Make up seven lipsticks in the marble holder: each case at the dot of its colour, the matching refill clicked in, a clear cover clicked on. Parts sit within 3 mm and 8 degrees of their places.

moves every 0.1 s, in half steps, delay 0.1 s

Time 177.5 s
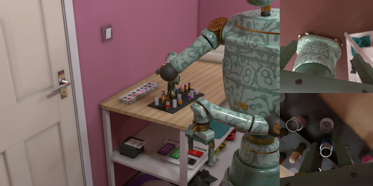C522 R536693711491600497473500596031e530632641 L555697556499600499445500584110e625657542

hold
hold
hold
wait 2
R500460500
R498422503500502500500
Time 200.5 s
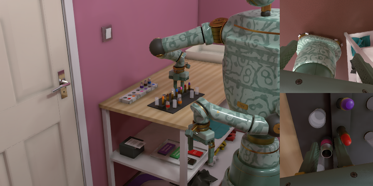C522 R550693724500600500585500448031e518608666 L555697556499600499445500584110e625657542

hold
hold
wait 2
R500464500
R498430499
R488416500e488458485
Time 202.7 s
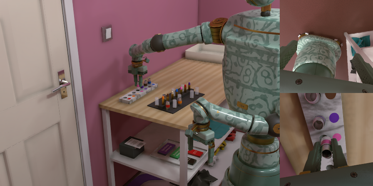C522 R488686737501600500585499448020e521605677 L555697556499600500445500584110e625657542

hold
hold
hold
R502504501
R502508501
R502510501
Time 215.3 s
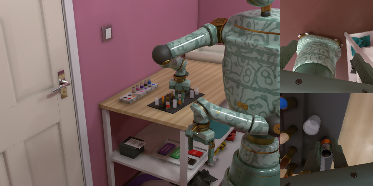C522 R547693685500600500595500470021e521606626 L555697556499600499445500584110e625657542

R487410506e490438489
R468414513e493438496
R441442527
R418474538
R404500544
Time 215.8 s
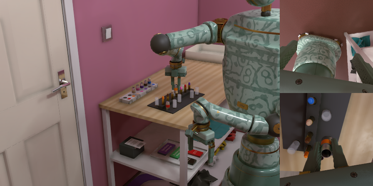C522 R540673688500600500595500470021e519592624 L555697556499600500445500584110e625657542

R403512543
R406516543
R406518543
R403520543
R403520543
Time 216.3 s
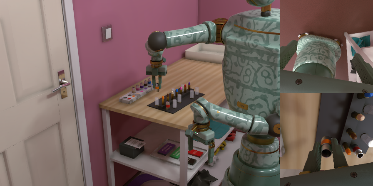C522 R514676700501600500595499470021e516592634 L555697556499600500445500584110e625657542

R404520544
R406520546
R408524547
R411526549
R424526543
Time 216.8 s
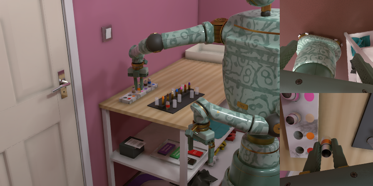C522 R488682712501600500595499470021e515598651 L555697556499600500445500584110e625657542

R443522535
R469512521
R490504508501500503500
hold
hold
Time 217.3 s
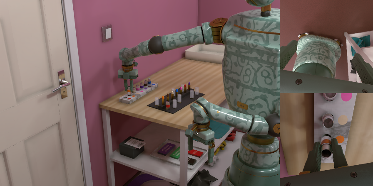C522 R476686719500600500595499470021e518605667 L555697556499600499445500584110e625657542

hold
R500504500
R501508498
R502510501
R502510501
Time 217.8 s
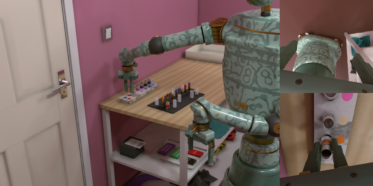C522 R476687719500600500595500470021e518606667 L555697556499600499445500584110e625657542

R500510500
R501510498
R503510499
R500510500
R500510500
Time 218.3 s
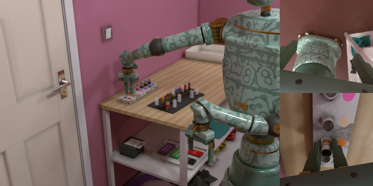C522 R476691719500600500595500470021e519608668 L555697556499600499445500584110e625657542

R500508500
hold
hold
R500502500500500500510
hold
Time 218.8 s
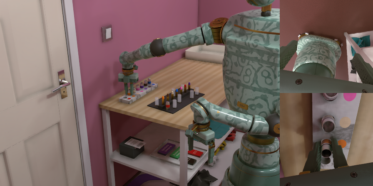C522 R476692719500600500596500470021e519609669 L555697555499600500445500584110e625657542

R500498500
R502492501
R503486499
R501458498
R503428495
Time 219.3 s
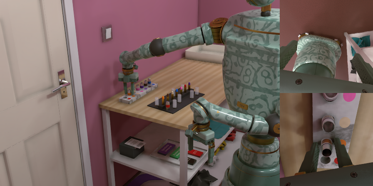C522 R476691719500600500595500470031e519608668 L555697556499600499445500584110e625657542

R524418484
R548428468
R566450449
R579472436
R584482432
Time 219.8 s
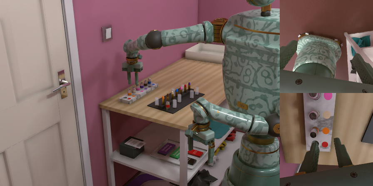C522 R484673713499600500595501470031e514594651 L555697556499600499445500584110e625657542

R585484430
R585486428
R583486427
R583484427
R585486428
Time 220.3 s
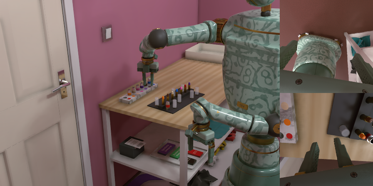C522 R506669694499600501595501470031e518588627 L555697556499600499445500584110e625657542

R585490428
R580500432
R561534446
R544570463
R524578480
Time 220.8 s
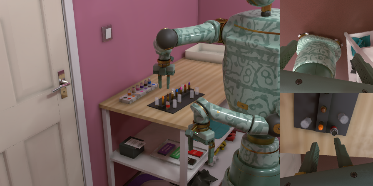C522 R526669676499600501595501470031e526585610 L555697555499600500445500584110e625657542

R511566493
R506538499
R503512499
hold
hold
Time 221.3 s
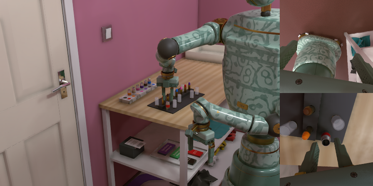C522 R530683673500600500595500470031e526595609 L555697556499600500445500584110e625657542

hold
R500520500
R500540500
R499544502
R499538502
R500522500
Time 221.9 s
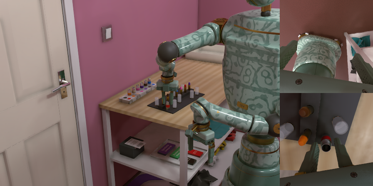C522 R529690674500600500595500470031e526599611 L555697556499600500445500584110e625657542

hold
hold
R502500501500500500469
hold
hold
R501498498
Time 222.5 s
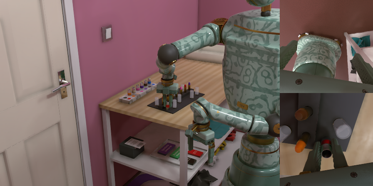C522 R529693674500600500595500470021e526602611 L555697556499600499445500584110e625657542

hold
hold
hold
R500464500
R499428502
R499410502
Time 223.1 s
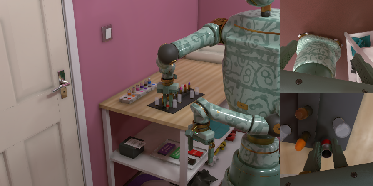C522 R529690673500600500595500470021e526599611 L555697556499600499445500584110e625657542

R491410506
R463434522
R435466540
R419494551
R414510552
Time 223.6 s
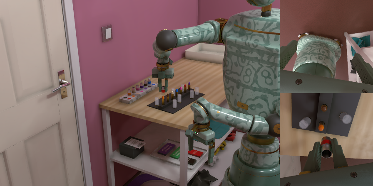C522 R522671678500600500595500470021e524586613 L555697555499600500445500584110e625657542

R415516551
R415516551
R415516551
R414518552
R414518552
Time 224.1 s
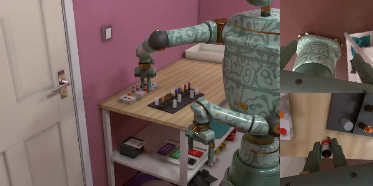C522 R498675692501600500595499470021e517590629 L555697556499600500445500584110e625657542

R416522552
R419528551
R422534551
R436532543
R451528533
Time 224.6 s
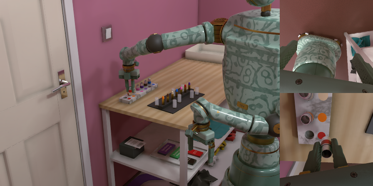C522 R476682705502600500595498470021e515600652 L555697556499600500445500584110e625657542

R473518516
R492506505
hold
hold
R500500500
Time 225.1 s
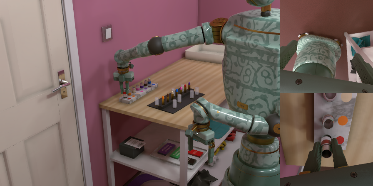C522 R470686710500600500595500470021e517605662 L555697555499600500445500584110e625657542

hold
R501502498
R501506498
R500508500
R500510500
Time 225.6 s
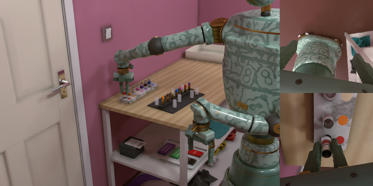C522 R469687710500600500595500470021e517605663 L555697556499600499445500584110e625657542

R500510500
R502510501
R500510500
R500510500
R502510501
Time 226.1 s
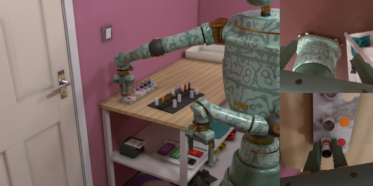C522 R469690710500600500596500470021e518608664 L555697556499600500445500584110e625657542

R502510501
R500506500
hold
hold
R500500500500500500510
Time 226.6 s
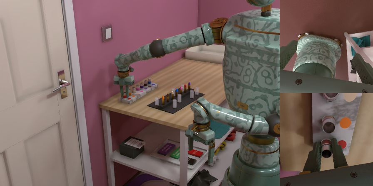C522 R470692710500600500595500470021e519609665 L555697556499600500445500584110e625657542

R500498500
R500496500
R502488501
R503460499
R502430497
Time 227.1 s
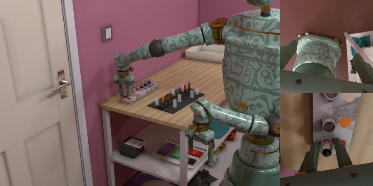C522 R470690710500600500595500470031e518608664 L555697556499600499445500584110e625657542

R515416488
R533420480503500499492
R559452473504500498500
R582486470
R597506480502500497500
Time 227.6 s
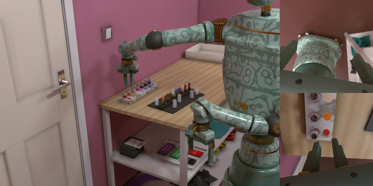C522 R478673705500600502595501470023e514594649 L555697555499600499445500584110e625657542

R603510493502500497500
R605510501502500497500
R606510504502500497500
R605510506
R605508506504500498500
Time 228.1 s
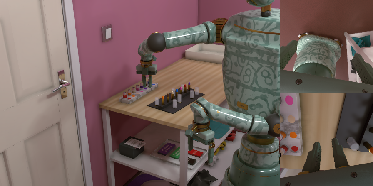C522 R506675705501600504595500470023e516594636 L555697556499600499445500584110e625657542

R605508508
R604508507
R604508507502500497500
R600508505504500498500
R586506506
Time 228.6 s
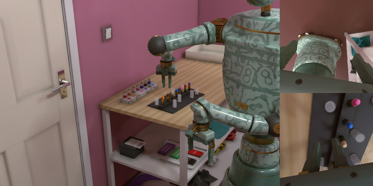C522 R533678707502600507596500470023e516598636 L555697556499600499445500584110e625657542

R565504505501500498500
R538502503501500498500
hold
hold
hold
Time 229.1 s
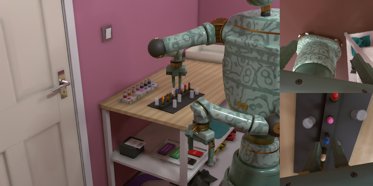C522 R545679707502600508596500470023e516602640 L555697556499600500445500584110e625657542

R499518502
R501536503
R502540501
R500534500
R502520501
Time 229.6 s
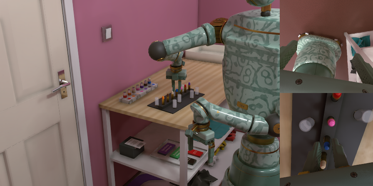C522 R545686708503600508596500470023e517605641 L555697556499600499445500584110e625657542

hold
hold
R501498498500502500477
hold
hold
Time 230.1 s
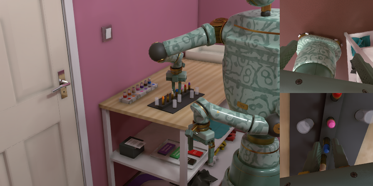C522 R545687708503600508595500470012e517607641 L555697556499600499445500584110e625657542

hold
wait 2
R500464500
R498428503500498500500
R488416519500494500500
R476424539500490500500
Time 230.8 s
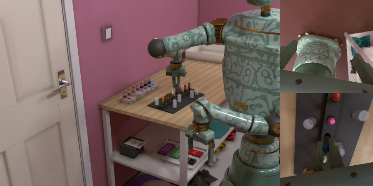C522 R545677708503600509596500471012e516602641 L555697556499600499445500584110e625657542

R459448562500490500500
R449472579500490500500
R443492585500488500500
R442502586500488500500
R443504589502488501500e507518568
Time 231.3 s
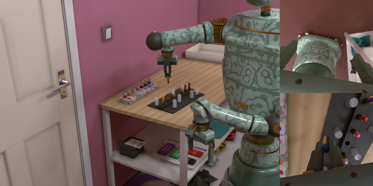C522 R532668727502600508598499481012e514596652 L555697556499600500445500584110e625657542

R443504589502488501500
R442506586502488501500
R442508586501488503500
R442510586502488504500
R443512585502490504500
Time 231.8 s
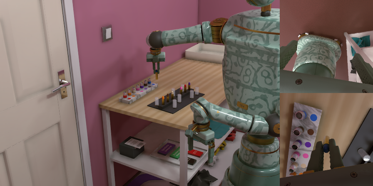C522 R516670750502600508600499491012e518600673 L555697556499600500445500584110e625657542

R451514571502490501500
R464514555502488501500
R478508531
hold
R498500499501500503500
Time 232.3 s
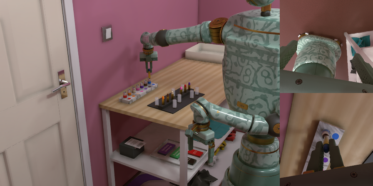C522 R507674764501600509600499499012e527602692 L555697556499600499445500584110e625657542

hold
hold
R502500501
R501500503
R500502504
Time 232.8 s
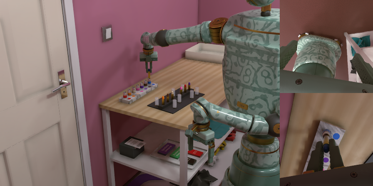C522 R507674764500600509600500499012e527602692 L555697556499600499445500584110e625657542

R500504504
R501504503
R503506499
R501510498
R500512500
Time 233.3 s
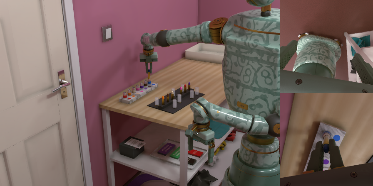C522 R507675765500600509600500499012e528603693 L555697556499600499445500584110e625657542

R500510500
R500510500
R500510500
R502508501
R500510500
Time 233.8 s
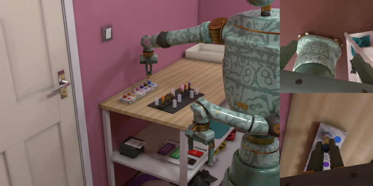C522 R506679765500600509600500499012e530605694 L555697556499600500445500584110e625657542

R500510500
R501510498
R503510499
R500510500
R500510500
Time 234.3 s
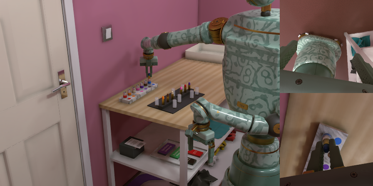C522 R507682765500600509600500499012e530607695 L555697556499600499445500584110e625657542

R500510500
R500510500
R502510501
R502510501
R500500500
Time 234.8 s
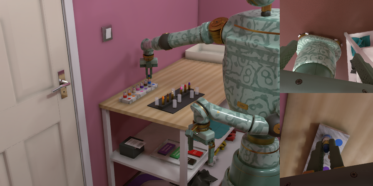C522 R506684765500600509600500499012e532608696 L555697555499600500445500584110e625657542

hold
hold
hold
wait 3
R500504500
R500508500
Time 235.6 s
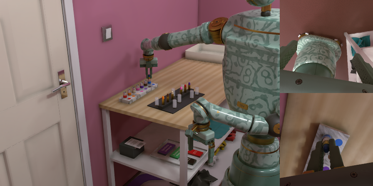C522 R506684765500600509600500499012e532608696 L555697556499600500445500584110e625657542

R500514500502500501500
R500518500
R500522500
R498524499
R498524499
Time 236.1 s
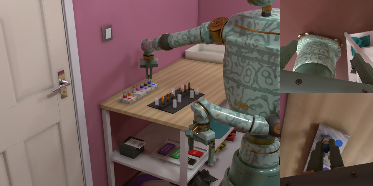C522 R507685765499600510600501499013e532609696 L555697555499600500445500584110e625656542

R498524499
R498522499
R498518499
R498512499
R498508499
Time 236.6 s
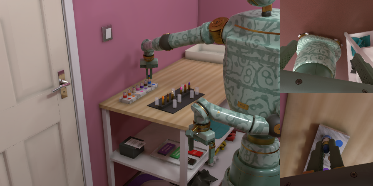C522 R507685765500600510600501499012e532609696 L555697555499600500445500584110e625657542

R500504500
R500502500
hold
hold
R500502500500500500510
R500500500
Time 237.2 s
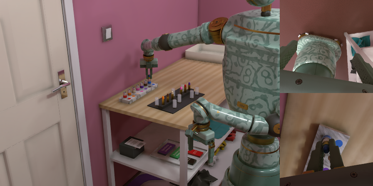C522 R507685765500600509600500499012e532609695 L555697556499600500445500584110e625657542

R498498499
R501488498
R501460498
R502434497
R509426477498500499500
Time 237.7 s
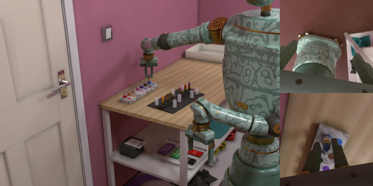C522 R506681765500600510600500499022e530607694 L555697556499600499445500584110e625657542

R517432454496500500500
R523460428496500500500
R530490410
R532506402497500498500
R533510401494500499500
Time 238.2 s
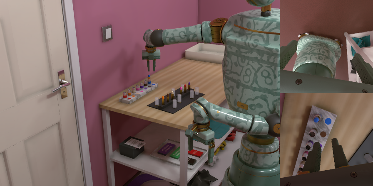C522 R511668751499600508600501499022e519599676 L555697556499600499445500584110e625657542

R535512402
R535512402497500498500
R534512399497500498500
R534512399494500499500
R535512402
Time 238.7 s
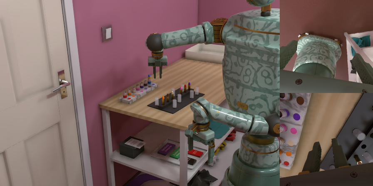C522 R520671724499600505600501499022e515598652 L555697556499600499445500584110e625657542

R534514403495500497500
R534518403
R533524405496500500500
R527526422496500500500
R521526443
